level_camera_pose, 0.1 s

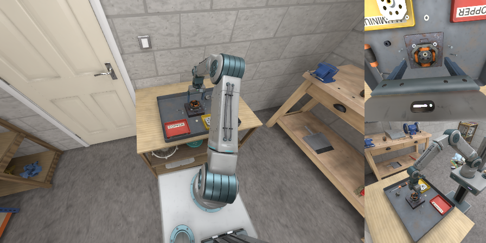R 100 629 694, -1 100 -1, -97 -1 -25, 100. Base. Camera 756, 0 79 61, 100 0 0
R525657424499600499403499475100 B500500500

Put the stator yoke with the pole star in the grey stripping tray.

R525663424499600499403499475100
